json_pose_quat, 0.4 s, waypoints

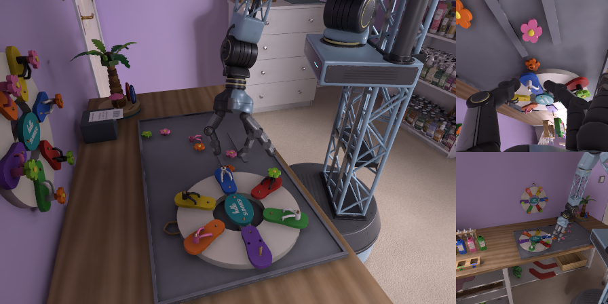R 453 430 85, 7 42 -91, -99 13 -1, 46, tips 0 -35 176, 30 125 157, 0 34 178, -30 124 157. Camera 417 1153 579, 5 -82 -57, -100 -6 1
{"arm": {"position": [0.453, 0.430, 0.085], "rotation": [0.165, -0.644, 0.734, 0.138], "gripper": 0.046, "thumb": [0.000, -0.035, 0.176], "index": [0.030, 0.125, 0.157], "middle": [0.000, 0.034, 0.178], "ring": [-0.030, 0.124, 0.157]}}

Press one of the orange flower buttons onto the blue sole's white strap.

{"arm": {"position": [0.455, 0.429, 0.063], "rotation": [0.157, -0.747, 0.620, 0.181], "gripper": 0.045}}
